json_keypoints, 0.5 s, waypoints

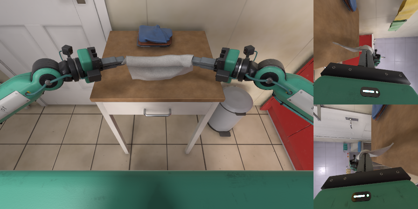R 530 -131 944, 47 87 -18, 16 -28 -95, 3. L 526 119 949, 47 -87 -17, -16 -27 95, 2. Base. Head 0 56. Camera 125 0 1289, 56 0 -83, 0 -100 0
{"right": {"points": [473.9, -235.3, 965.3, 528.1, -128.2, 954.2, 531.6, -134.5, 932.9]}, "left": {"points": [469.7, 223.5, 969.4, 524.0, 116.4, 959.4, 527.5, 122.4, 938.4]}, "base": [0.0, 0.0, 0.000], "head": [0.001, 0.977]}

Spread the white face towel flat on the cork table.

{"right": {"points": [454.0, -226.8, 953.4, 514.3, -124.7, 932.3, 522.5, -134.7, 916.9]}, "left": {"points": [450.5, 215.8, 957.0, 511.2, 113.7, 937.5, 519.3, 123.4, 922.0]}, "base": [-0.1, 0.0, 0.000], "head": [0.001, 0.976]}
